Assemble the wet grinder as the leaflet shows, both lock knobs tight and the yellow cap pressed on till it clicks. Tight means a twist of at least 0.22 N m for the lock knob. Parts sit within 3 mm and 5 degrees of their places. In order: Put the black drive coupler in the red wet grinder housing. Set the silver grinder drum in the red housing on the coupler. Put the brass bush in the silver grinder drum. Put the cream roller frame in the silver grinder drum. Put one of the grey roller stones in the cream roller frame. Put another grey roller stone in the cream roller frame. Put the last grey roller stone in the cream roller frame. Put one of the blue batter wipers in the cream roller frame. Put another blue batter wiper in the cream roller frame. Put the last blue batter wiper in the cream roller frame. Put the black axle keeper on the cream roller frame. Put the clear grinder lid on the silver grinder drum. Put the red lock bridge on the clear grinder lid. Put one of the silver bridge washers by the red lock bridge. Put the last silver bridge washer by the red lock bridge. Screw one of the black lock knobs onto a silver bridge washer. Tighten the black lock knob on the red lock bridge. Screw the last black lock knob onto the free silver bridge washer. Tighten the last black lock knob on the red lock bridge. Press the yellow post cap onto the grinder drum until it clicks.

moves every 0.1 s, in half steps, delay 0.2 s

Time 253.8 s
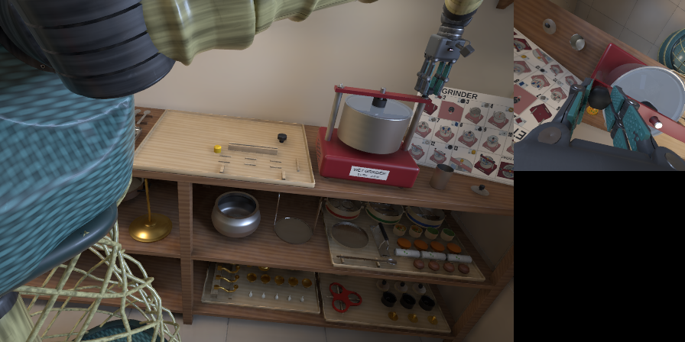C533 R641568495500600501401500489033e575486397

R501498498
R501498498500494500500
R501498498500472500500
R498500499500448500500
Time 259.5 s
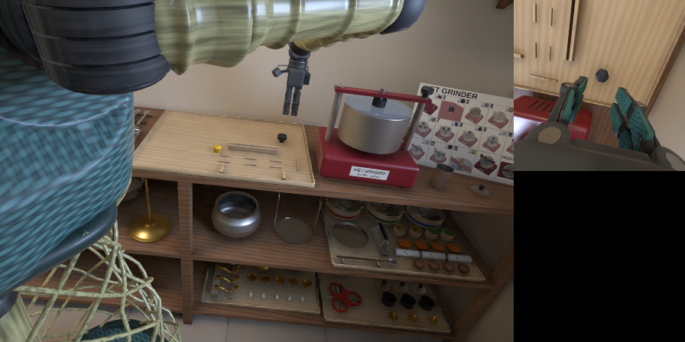C533 R543611533500600499510501599050e564512423

R494542499
R498530499
R500520500
R499512502
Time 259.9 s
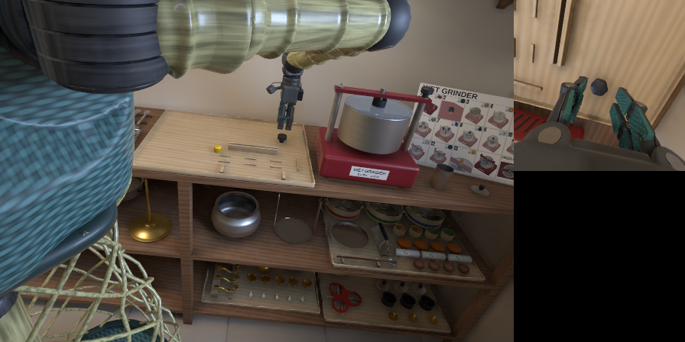C533 R541625534499600499504501600050e562520426

R500508500
R500506500
hold
hold
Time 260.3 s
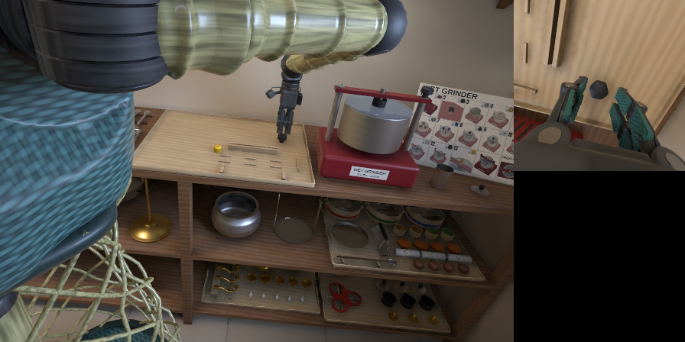C533 R541629534500600500505500600050e562522426

hold
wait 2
R498514499
R498526499501502498500
R498530499
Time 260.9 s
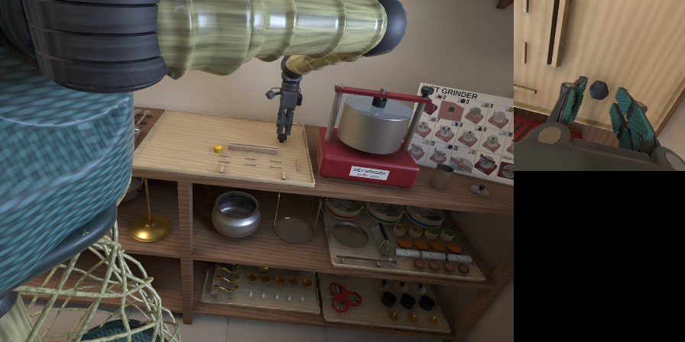C533 R541629534500600500505500600050e562523426

R500526500
R500520500
R500514500
R500510500
